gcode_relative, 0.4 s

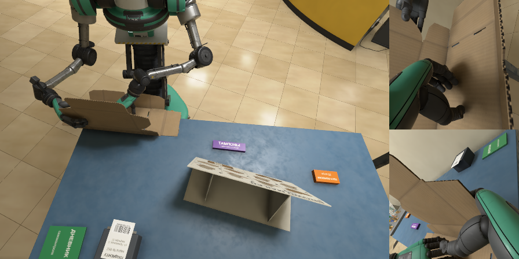R 550 -186 913, -3 99 -14, 99 2 -12, 60, tips 15 9 124, 21 85 125, 3 85 125, -12 85 122, -28 87 109. L 496 -47 799, 27 4 -96, -39 92 -7, 39, tips 12 -20 124, 21 -75 126, 4 -74 125, -13 -75 122, -28 -77 109. Base. Camera 1080 218 1631, -52 6 -85, 5 100 4

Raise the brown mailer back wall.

T1 G91 G1 X-32.6 Y5.7 Z-9.1 A-5.1 B-14.6 C0.4 S58.6
T2 G91 G1 X0.0 Y0.0 Z0.0 A0.0 B0.0 C0.0 S41.1
T2 M100 (thumb) 2.9 0.9 0.4
